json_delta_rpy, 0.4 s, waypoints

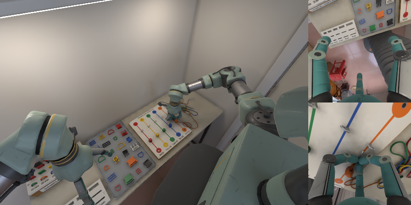R 421 -373 775, 0 0 -100, -12 -99 0, 3, tips 0 -12 132, 4 4 133, -9 5 132. L 405 171 1070, 0 0 -100, 0 -100 0, 142, tips 0 82 147, 71 -41 147, -71 -41 147. Base. Camera 159 149 1537, 43 -54 -73, -78 -62 -1

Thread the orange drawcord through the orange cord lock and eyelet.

{"right": {"position": {"x": 0.1, "y": 0.0, "z": 7.5}, "rotation": {"roll": 0.1, "pitch": 0.2, "yaw": -2.0}, "grip": 0.00, "thumb": {"thumb_x": 0.0, "thumb_y": 4.2, "thumb_z": -2.2}, "index": {"index_x": -4.3, "index_y": -4.3, "index_z": -4.1}, "middle": {"middle_x": 3.6, "middle_y": -2.5, "middle_z": -2.8}}, "left": {"position": {"x": 0.1, "y": -0.1, "z": 0.0}, "rotation": {"roll": 0.0, "pitch": -0.1, "yaw": 0.0}}, "base": {"forward": -0.2, "left": -0.1, "turn_left": 0.0}}
